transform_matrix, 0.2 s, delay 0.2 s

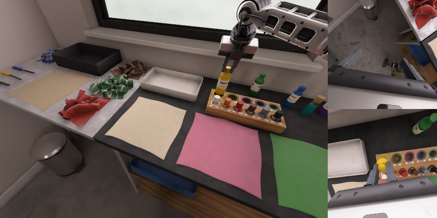R 577 -335 169, 23 -12 -97, -44 -90 0, 21. L 294 441 208, 25 5 -97, 17 -99 0, 110. Base. Head -8 45. Camera 121 -11 437, 70 -10 -71, -14 -99 0
right matrix: 0.869 -0.438 0.232 0.577 -0.422 -0.899 -0.118 -0.335 0.260 0.004 -0.966 0.169; gripper: 0.021
left matrix: 0.952 0.170 0.254 0.294 0.164 -0.985 0.046 0.441 0.258 -0.002 -0.966 0.208; gripper: 0.110
base: 0.000 0.000 0.000
head: -0.138 0.786

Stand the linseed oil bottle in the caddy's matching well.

right matrix: 0.868 -0.438 0.233 0.577 -0.423 -0.899 -0.117 -0.335 0.261 0.003 -0.965 0.164; gripper: 0.015
left matrix: 0.952 0.171 0.254 0.294 0.164 -0.985 0.046 0.441 0.258 -0.002 -0.966 0.208
